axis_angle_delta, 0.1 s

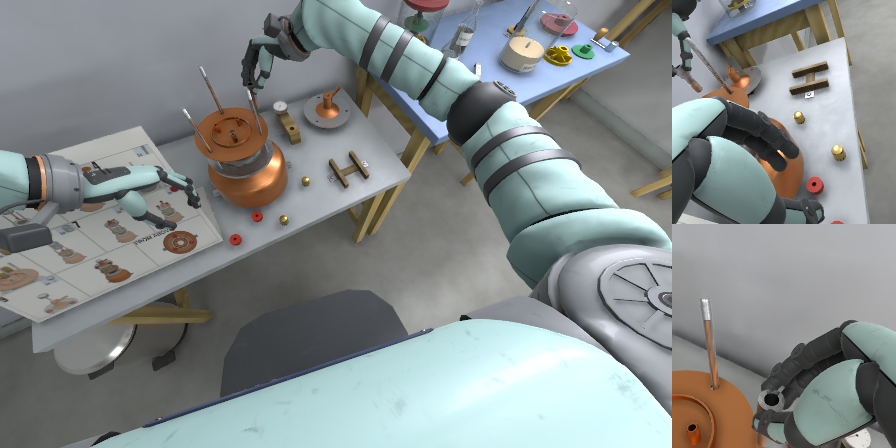R 636 11 236, -20 58 -79, 94 33 0, 11, tips 13 26 104, 20 50 105, 5 50 105. L 376 161 222, -23 -21 -95, -69 73 0, 34, tips 13 -16 105, 20 -63 105, 5 -63 105. Base. Head -16 56. Camera 160 -19 560, 37 -16 -92, -27 -96 6

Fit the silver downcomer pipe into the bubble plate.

right position: -3.3 4.0 2.0; rotation: 0.00 0.00 1.00 11.2; gripper: 0.0; thumb: 0.1 1.5 -0.5; index: -0.2 -0.8 -0.3; middle: 0.0 -0.6 -0.3
left position: 0.0 0.0 0.0; gripper: 3.4; thumb: 0.0 0.0 0.0; index: 0.0 0.0 0.0; middle: 0.0 0.0 0.1
base: 0.0 0.0 0.0
